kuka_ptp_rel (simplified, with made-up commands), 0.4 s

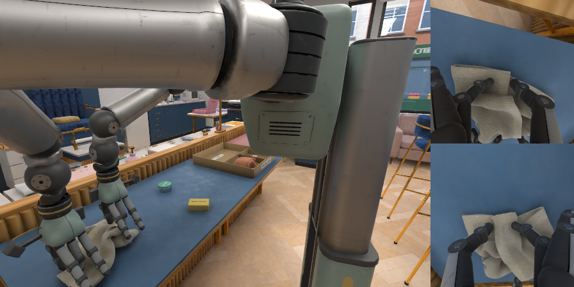R joints 90 -11 -119 66 -63 11 7, 526 93 28, 1 1 -100, -96 29 0, 31, tips 0 -25 145, 23 100 131, 0 24 146, -23 100 132. L joints 94 41 -122 98 -61 -2 -43, 514 260 26, 0 1 -100, 99 -16 0, 28, tips 0 23 145, 23 -103 129, 0 -23 147, -23 -98 133. Torso joints 818. Base. Camera 73 550 437, 26 -93 -27, -96 -27 0

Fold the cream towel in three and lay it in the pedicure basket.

R: PTP_REL {A1 -0.03, A2 0.01, A3 0.14, A4 0.40, A5 -0.07, A6 -0.26, A7 0.33}
R: GRIP(19.5)
R: SET_thumb({thumb_x 0.0, thumb_y 5.3, thumb_z 0.0})
R: SET_middle({middle_x 0.0, middle_y -4.1, middle_z -0.8})
L: PTP_REL {A1 -0.08, A2 0.31, A3 -0.02, A4 0.60, A5 0.03, A6 -0.37, A7 0.22}
L: GRIP(11.9)
L: SET_thumb({thumb_x 0.0, thumb_y -6.4, thumb_z 0.0})
L: SET_middle({middle_x 0.0, middle_y 6.7, middle_z 0.0})
